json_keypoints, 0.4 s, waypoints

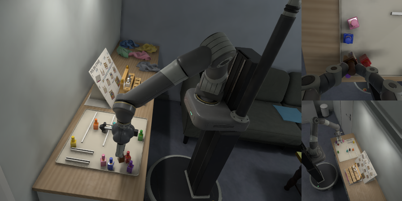R 521 243 913, 0 -4 -100, -21 -98 4, 10, tips 0 -18 175, 30 117 163, 0 15 178, -30 118 163. Base. Camera 558 920 1687, -16 -81 -57, -99 10 13
{"arm": {"points": [521.0, 247.8, 1033.4, 523.8, 257.4, 912.9, 517.4, 228.4, 914.1], "thumb": [0.0, -18.1, 175.3], "index": [30.3, 117.5, 163.0], "middle": [0.0, 14.9, 177.6], "ring": [-30.3, 117.6, 162.6]}, "base": [0.0, 0.0, 0.000]}

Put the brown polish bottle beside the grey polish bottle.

{"arm": {"points": [515.0, 161.0, 1087.9, 516.5, 165.0, 967.6, 511.1, 145.8, 968.5], "thumb": [0.0, -7.4, 171.2], "index": [30.3, 105.0, 171.5], "middle": [0.0, -1.0, 170.8], "ring": [-30.3, 104.9, 171.0]}, "base": [0.2, 0.0, 0.000]}
